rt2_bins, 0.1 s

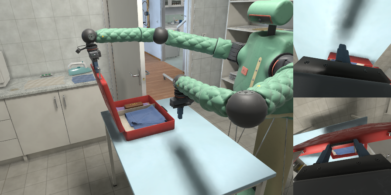R 1026 -315 432, -7 -1 -100, 17 -99 0, 70. L 584 24 203, 0 -1 -100, 99 17 0, 0. Base. Camera 957 1034 808, -16 -90 -41, -98 20 -4

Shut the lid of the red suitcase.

0 126 127 128 126 126 126 116 128 128 128 128 128 128 254 128 128 128
